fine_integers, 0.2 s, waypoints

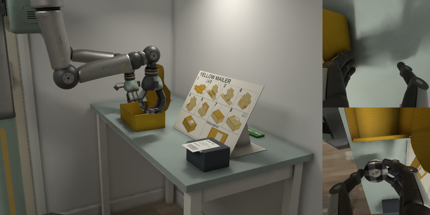R 476 -290 127, 1 0 -100, 99 -11 1, 53, tips 0 -37 145, 23 23 147, 0 34 147, -23 26 147. L 555 80 42, 8 -5 -100, 11 99 -4, 103, tips 0 61 145, 23 -60 147, 0 -60 147, -23 -59 147. Base. Camera -198 -1561 526, 48 84 -27, 87 -49 0
47637,-29026,12687,23330,20941,43,5312,0,-3720,14467,2303,2348,14659,0,3363,14663,-2303,2576,14698,55454,8036,4158,1591,30578,-630,10296,0,6108,14524,2303,-5957,14696,0,-5958,14681,-2303,-5942,14656,0,0,0

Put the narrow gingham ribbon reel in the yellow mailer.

48006,-26347,12673,23183,21095,-3,3859,0,-2679,14303,2303,1946,14523,0,2974,14575,-2303,1926,14532,55199,2481,4215,1262,30443,-555,10356,0,6106,14500,2303,-5999,14688,0,-5998,14673,-2303,-5984,14648,2,30,10
